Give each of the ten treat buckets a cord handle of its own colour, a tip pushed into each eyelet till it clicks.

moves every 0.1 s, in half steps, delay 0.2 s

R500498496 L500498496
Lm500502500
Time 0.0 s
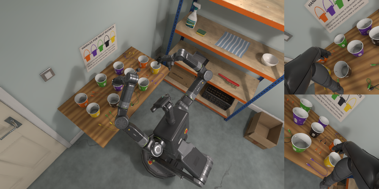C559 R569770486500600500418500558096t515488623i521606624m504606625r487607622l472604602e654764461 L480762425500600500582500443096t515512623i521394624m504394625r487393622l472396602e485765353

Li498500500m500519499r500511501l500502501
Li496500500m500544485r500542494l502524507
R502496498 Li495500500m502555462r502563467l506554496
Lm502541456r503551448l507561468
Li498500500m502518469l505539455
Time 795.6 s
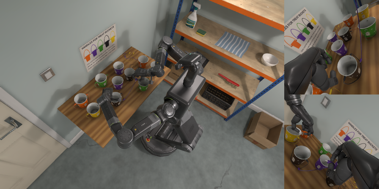C559 R507762441470595509409469528001t518535607i519555609m506546562r490543556l478541551e565725507 L459784414501598517497517402011t518471607i517435608m506456574r490460566l478461560e493736315

hold
hold
hold
hold
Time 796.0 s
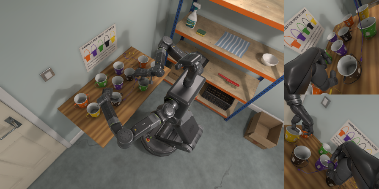C559 R507762441470595509409469528001t518535607i519555609m506546562r490543556l478541551e565725507 L459784414501598517497517402011t518471607i517435608m506456574r490460566l478461560e493736315

hold
hold
hold
hold
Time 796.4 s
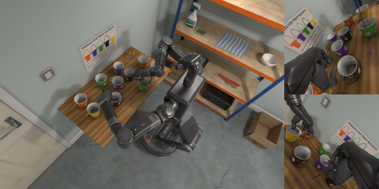C559 R507762441470595509409469528001t518535607i519555609m506546562r490543556l478541551e565725507 L459784414501598517497517402011t518471607i517435608m506456574r490460566l478461560e493736315

hold
hold
hold
hold
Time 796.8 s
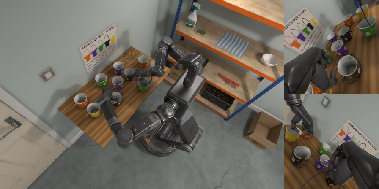C559 R507762441470595509409469528001t518535607i519555609m506546562r490543556l478541551e565725507 L459784414501598517497517402011t518471607i517435608m506456574r490460566l478461560e493736315

hold
hold
R502496502
R502492502
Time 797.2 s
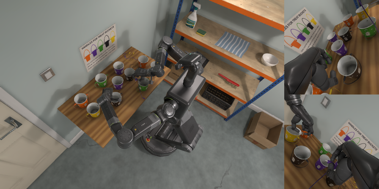C559 R507762441470595509409469528001t518535607i519555609m506546562r490543556l478541551e565725507 L459784414501598517497517402011t518471607i517435608m506456574r490460566l478461560e493736315

R500484504t500508496i502492495
R496474506e506484502
R492464508e508476500
R492458508
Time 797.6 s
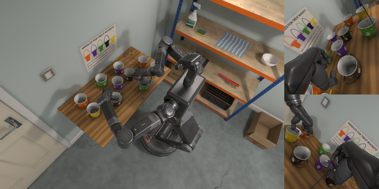C559 R507760442471595509409469528000t518535607i519555608m506546562r490543556l478541551e566724507 L459784414501598517497517402011t518471607i517435608m506456574r490460566l478461560e493736315

R492456508
R492458508
R492460508
R494468508
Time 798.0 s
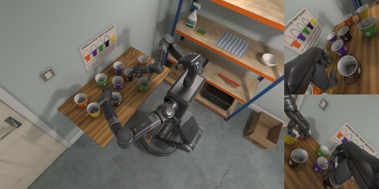C559 R505753443471595509409469528000t518535607i520555608m506546562r490543556l478541551e567720507 L459784414501598517497517402011t518471607i517435608m506456574r490460566l478461560e493736315

R498478506
R500488502
R502494500
hold
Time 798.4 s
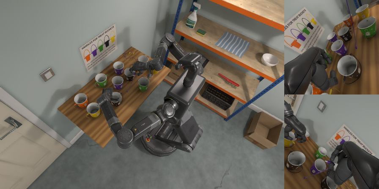C559 R503747444471595509409469528000t518535607i520555608m506546562r490543556l478541551e568718507 L459784414501598517497517402011t518471607i517435608m506456574r490460566l478461560e493736315

hold
hold
hold
hold
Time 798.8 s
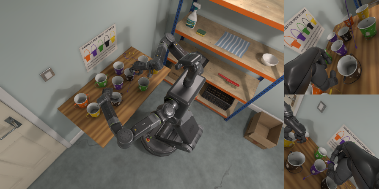C559 R503746444470595509409469528000t518535607i520555608m506546562r490543556l478541551e568718507 L459784414501598517497517402011t518471607i517435608m506456574r490460566l478461560e493736315

hold
hold
hold
hold
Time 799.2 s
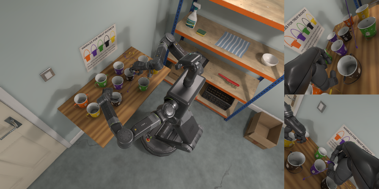C559 R503747444470595509409469528000t518535607i520555608m506546562r490543556l478541551e568718507 L459784414501598517497517402011t518471607i517435608m506456574r490460566l478461560e493736315

hold
hold
hold
hold
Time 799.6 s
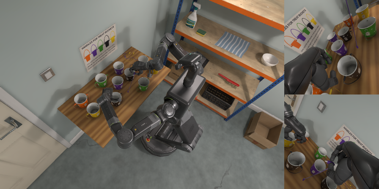C559 R503747444470595509409469528000t518535607i520555608m506546562r490543556l478541551e568718507 L459784414501598517497517402011t518471607i517435608m506456574r490460566l478461560e493736315

hold
hold
hold
hold
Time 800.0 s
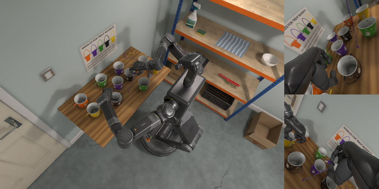C559 R503747444470595509409469528000t518535607i520555608m506546562r490543556l478541551e568718507 L459784414501598517497517402011t518471607i517435608m506456574r490460566l478461560e493736315

hold
hold
hold
hold
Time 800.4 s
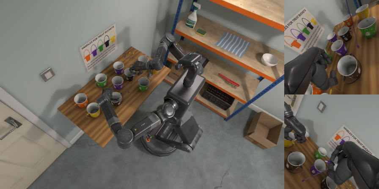C559 R503747444470595509409469528000t518535607i520555608m506546562r490543556l478541551e568718507 L459784414501598517497517402011t518471607i517435608m506456574r490460566l478461560e493736315

hold
hold
hold
hold
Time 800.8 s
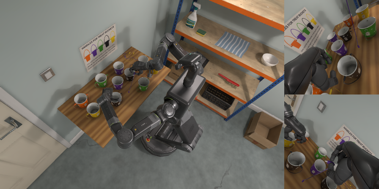C559 R503747444470595509409469528000t518535607i520555608m506546562r490543556l478541551e568718507 L459784414501598517497517402011t518471607i517435608m506456574r490460566l478461560e493736315

hold
Rt502508496
hold
hold
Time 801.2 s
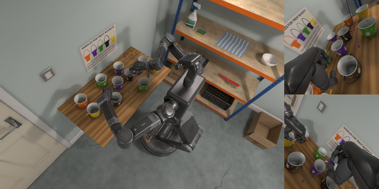C559 R503747444470595509409469528000t518535607i520555608m506546562r490543556l478541551e568718507 L459784414501598517497517402011t518471607i517435608m506456574r490460566l478461560e493736315

hold
hold
hold
hold
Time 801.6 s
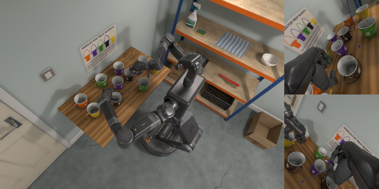C559 R503747444470595509409469528000t519535607i520555608m506546562r490543556l478541551e568718507 L459784414501598517497517402011t518471607i517435608m506456574r490460566l478461560e493736315

hold
hold
hold
hold
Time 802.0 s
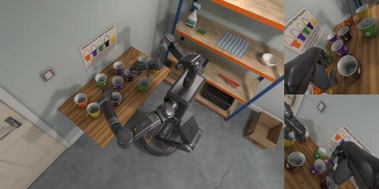C559 R503747444470595509409469528000t519535607i520555608m506546562r490543556l478541551e568718507 L459784414501598517497517402011t518471607i517435608m506456574r490460566l478461560e493736315

hold
hold
hold
hold
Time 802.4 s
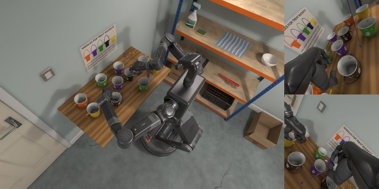C559 R503747444470595509409469528000t519535607i520555608m506546562r490543556l478541551e568718507 L459784414501598517497517402011t518471607i517435608m506456574r490460566l478461560e493736315

hold
hold
hold
hold
